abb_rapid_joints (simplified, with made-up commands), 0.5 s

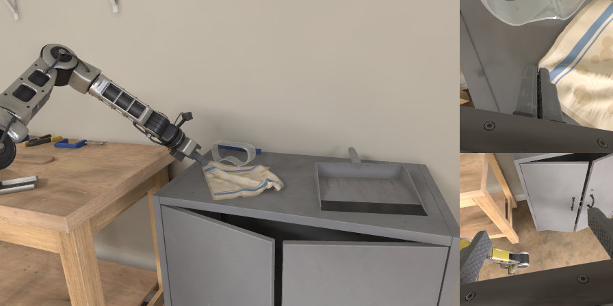R joints 86 36 -31 108 -61 89 -9, 340 -60 1235, -1 83 -56, 100 4 5, 110. L joints 17 123 -61 99 -122 22 86, 297 720 937, 40 59 -71, 83 -55 1, 2. Torso joints 360. Camera 728 -205 1306, -33 89 -32, 94 33 -3
T_ROB_R: MoveAbsJ [86.1,36.1,-30.8,108.1,-61.4,88.8,-8.7], v10, fine, tool0;
T_ROB_R: g_MoveTo 110.0;
T_ROB_L: MoveAbsJ [16.9,123.2,-61.0,98.8,-121.9,22.4,86.3], v10, fine, tool0;
T_ROB_L: g_MoveTo 1.8;
Set_torso [360.1];

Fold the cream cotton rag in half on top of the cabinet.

T_ROB_L: MoveAbsJ [16.5,125.5,-69.6,95.5,-119.8,7.9,80.2], v80, fine, tool0;
T_ROB_L: g_MoveTo 3.5;
